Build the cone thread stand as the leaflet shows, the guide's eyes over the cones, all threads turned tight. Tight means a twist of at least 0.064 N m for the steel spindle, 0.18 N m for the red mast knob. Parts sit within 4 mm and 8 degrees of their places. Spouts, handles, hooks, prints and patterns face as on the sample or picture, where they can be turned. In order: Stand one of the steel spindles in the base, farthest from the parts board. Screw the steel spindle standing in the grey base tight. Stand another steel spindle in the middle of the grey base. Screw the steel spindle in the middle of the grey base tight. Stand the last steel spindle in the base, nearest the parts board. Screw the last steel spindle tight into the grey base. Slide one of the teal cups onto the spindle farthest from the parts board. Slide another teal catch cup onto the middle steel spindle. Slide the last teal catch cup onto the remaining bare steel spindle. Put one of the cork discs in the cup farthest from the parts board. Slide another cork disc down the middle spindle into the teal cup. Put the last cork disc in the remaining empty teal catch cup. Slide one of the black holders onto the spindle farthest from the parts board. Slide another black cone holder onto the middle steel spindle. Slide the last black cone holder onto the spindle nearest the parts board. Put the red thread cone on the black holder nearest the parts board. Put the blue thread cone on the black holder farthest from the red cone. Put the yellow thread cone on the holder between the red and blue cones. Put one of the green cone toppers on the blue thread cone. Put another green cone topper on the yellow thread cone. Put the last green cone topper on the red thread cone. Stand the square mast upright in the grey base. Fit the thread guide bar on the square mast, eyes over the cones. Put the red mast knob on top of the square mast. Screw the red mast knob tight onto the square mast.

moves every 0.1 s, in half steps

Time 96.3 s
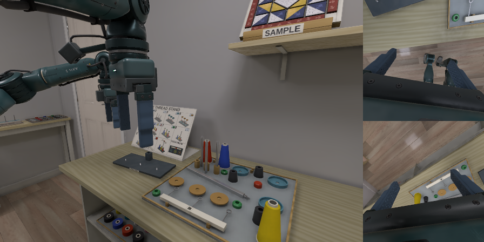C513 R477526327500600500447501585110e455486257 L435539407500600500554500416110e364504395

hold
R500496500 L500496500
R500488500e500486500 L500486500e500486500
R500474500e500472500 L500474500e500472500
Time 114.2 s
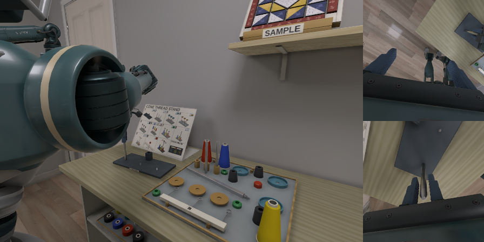C513 R426576464500600500524500403022e466499403 L353501462500600500598500480110e313466403

R500500500503388500500
R500500500502388501500
R500500500502390501500
R500500500503390500500
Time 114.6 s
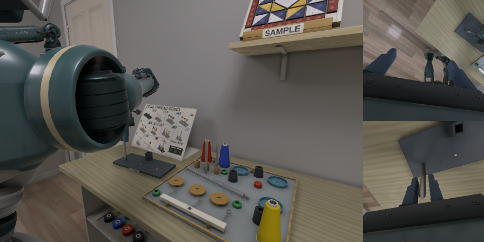C513 R426576464499600500588501452022e467501403 L353501462500600500598500480110e313466403

R500500500503388500500
R500500500501388498500
R502500501501388498500e497502500
R500500500503388500500
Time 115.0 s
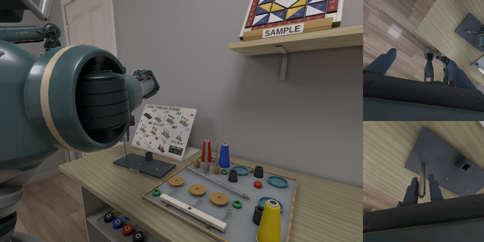C513 R426576464500600500594500533022e467503403 L353501462500600500598500480110e313466403

R500500500502390501500
R500502500502390501500
R502500501503388500500
R500500500503388500500
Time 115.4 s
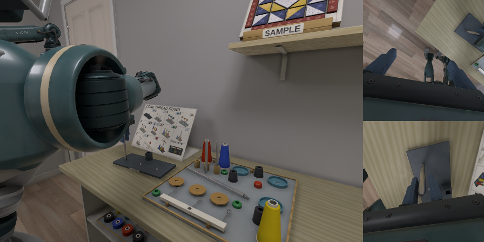C513 R427576464499600500540500592022e469504404 L353501462500600500598500480110e313466403

R500500500501388498500
R500500500501388498500
R500500500502388501500
R500500500502390501500
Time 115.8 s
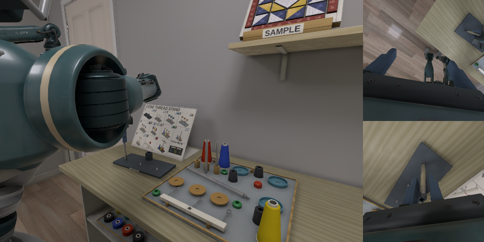C513 R427576464499600500459500591022e469506404 L353501462500600500598500480110e313466403

R500500500503390500500
R498500499501388498500
R500500500501388498500
R500500500502396501500
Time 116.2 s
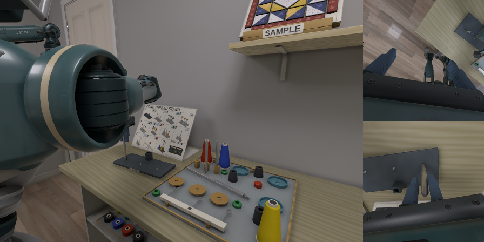C513 R426576464499600500405499532022e469507404 L353501462500600500598500480110e313466403

R500500500500434500500
hold
hold
R500500500502500501478
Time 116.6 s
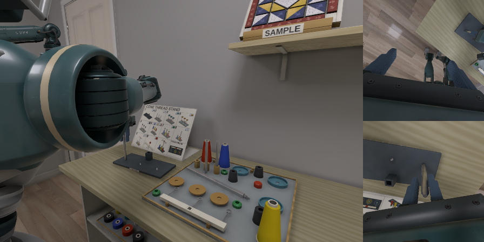C513 R426576464500600500401500513022e469508404 L353501462500600500598500480110e313466403

hold
R502500501500500500500
hold
R504500501500508500500
